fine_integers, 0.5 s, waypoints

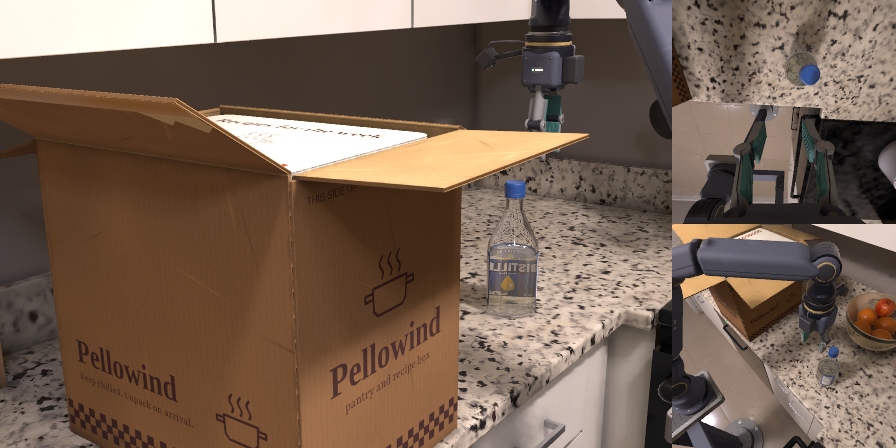R 473 -217 279, 0 0 -100, 10 -100 0, 46. Camera -44 852 491, 62 -73 -27, -77 -64 -2
47254,-21746,27937,31379,1514,44,4642

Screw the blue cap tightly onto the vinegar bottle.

done
